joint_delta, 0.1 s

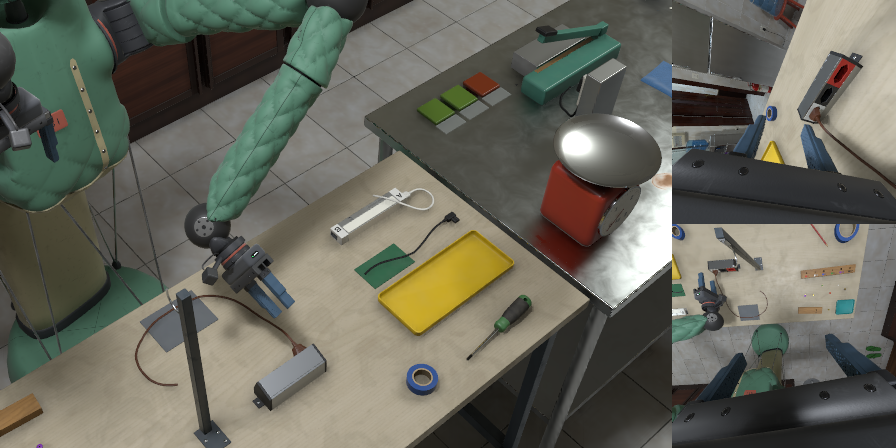R joints 161 54 -123 108 -46 106 -132, 552 -330 614, 0 0 -100, 0 -100 0, 110. L joints 117 18 -130 123 -145 75 -139, 753 -3 145, 86 3 -51, -50 -10 -86, 50. Torso joints 642. Camera 1497 -765 1569, -42 52 -74, 76 65 2

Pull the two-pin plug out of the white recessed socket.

R500500500500501500501500 L462425471466482600526500
